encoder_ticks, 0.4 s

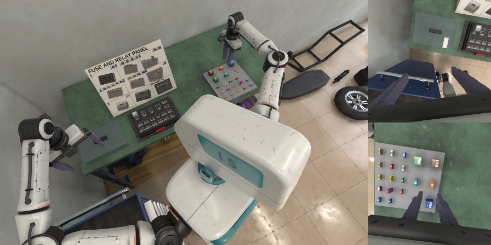R joints 105 68 -106 54 -83 91 -86, 466 -612 939, 1 2 -100, 95 -32 0, 41. L joints 124 47 -100 86 112 -106 41, 468 283 1116, 0 0 -100, 0 -100 0, 128. Torso joints 336. Base. Camera 25 133 1822, 34 -27 -90, -71 -70 -5
3243,2825,838,2665,1106,3087,1071,41,3457,2584,913,3032,3325,837,2511,128,336,0,0,2048

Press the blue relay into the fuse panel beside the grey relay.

3177,2805,839,2535,1117,3041,960,41,3457,2584,913,3032,3325,836,2511,128,336,0,0,2048
